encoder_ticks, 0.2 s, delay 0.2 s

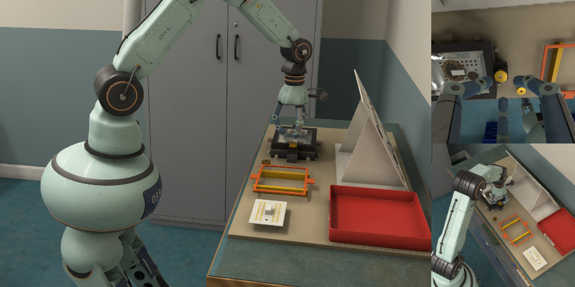R joints -31 28 98 -5 47 158, 432 266 115, 0 0 -100, -55 -84 -1, 40, tips 0 -28 146, 24 14 146, -24 14 147. Torso joints 287. Base. Camera 509 -1284 617, -19 92 -33, 98 20 1
1694,2371,3161,1992,2588,3840,40,0,-28,146,24,14,146,-24,14,147,287,0,0,2048

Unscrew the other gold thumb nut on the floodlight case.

1695,2378,3147,1994,2589,3922,40,0,-27,146,24,14,146,-24,13,146,287,0,0,2048
